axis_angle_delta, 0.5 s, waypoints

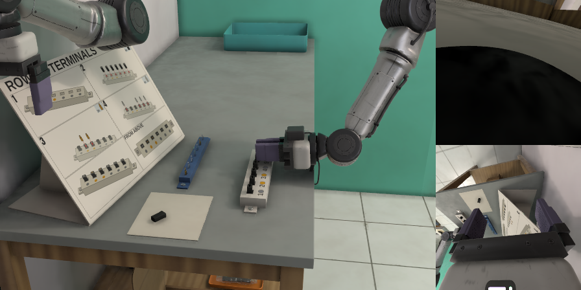R 507 -246 265, 0 0 -100, 0 -100 0, 94. L 178 109 49, 0 -100 -9, 100 0 0, 11. Camera 1155 193 519, -89 -16 -42, -17 99 -2

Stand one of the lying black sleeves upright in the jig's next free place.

right position: 0.0 0.0 0.0
left position: 0.0 0.0 -0.1; rotation: 0.98 0.14 -0.14 0.1; gripper: 2.2
